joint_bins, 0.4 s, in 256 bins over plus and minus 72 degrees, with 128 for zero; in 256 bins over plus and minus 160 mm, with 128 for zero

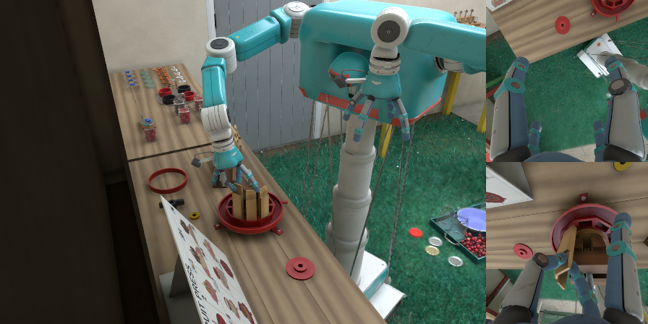R joints 76 28 -83 63 -82 68 34, 528 -91 984, -8 21 -98, -98 -20 4, 2, tips 0 -8 123, 83 0 119, 0 7 123, -76 0 121. L joints 87 68 -61 114 -74 99 -23, 400 242 1244, 1 0 -100, 0 -100 0, 126, tips 0 73 123, 73 0 123, 0 -73 123, -73 0 123. Torso joints 602. Base. Camera 1166 615 1664, -58 -61 -53, -71 70 -3

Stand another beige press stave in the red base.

126 126 127 124 127 126 126 14 128 113 137 127 128 129 128 149 141 128 128 128 128 128 128 128 128 128 128 255 128 128 128 128 128 128 128 128 128 128 128 128 128 128 128 128
